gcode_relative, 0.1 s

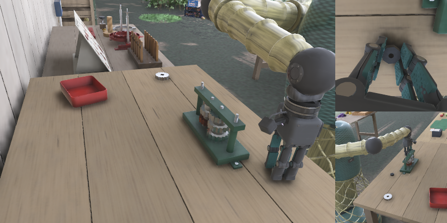R 449 478 25, 0 0 -100, -3 -100 0, 27. Base. Camera 742 909 418, -6 -86 -50, -100 4 4

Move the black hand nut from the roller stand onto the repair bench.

G91 G1 X0.0 Y0.0 Z0.0 A0.0 B0.0 C0.0 S0.0
